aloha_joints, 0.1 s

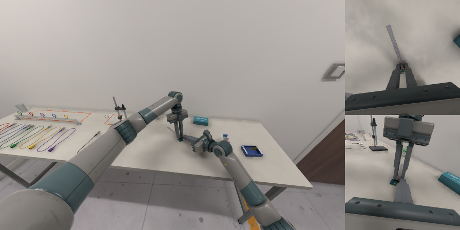R joints 25 19 -30 109 -137 53 -10, 685 -12 817, 62 68 -39, 74 -67 1, 0. L joints 71 8 -60 59 74 -104 83, 698 23 817, -19 -15 -97, 60 -80 1, 16. Torso joints 623. Camera 140 9 1366, 82 9 -57, 11 -99 0
[1.247, 0.133, -1.052, 1.023, 1.285, -1.807, 1.450, 0.13, 0.441, 0.335, -0.515, 1.894, -2.399, 0.917, -0.178, 0.00, 0.623]

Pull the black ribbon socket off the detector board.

[1.252, 0.132, -1.049, 1.023, 1.287, -1.812, 1.453, 0.00, 0.444, 0.334, -0.525, 1.880, -2.404, 0.941, -0.174, 0.00, 0.622]
